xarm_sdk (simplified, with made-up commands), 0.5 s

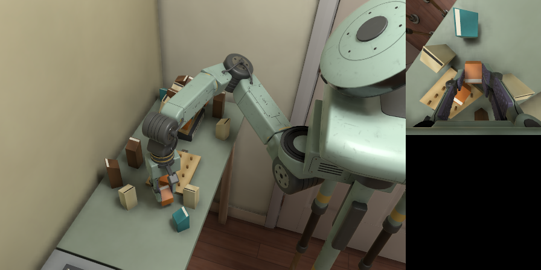R 585 98 69, 1 0 -100, 74 67 1, 36. Base. Camera 310 713 932, 19 -70 -69, -96 -28 2
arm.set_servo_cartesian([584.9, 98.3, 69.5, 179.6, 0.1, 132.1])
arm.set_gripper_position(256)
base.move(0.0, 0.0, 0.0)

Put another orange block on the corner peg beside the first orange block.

arm.set_servo_cartesian([568.7, 43.9, 115.2, 179.9, 0.2, 168.2])
arm.set_gripper_position(2)
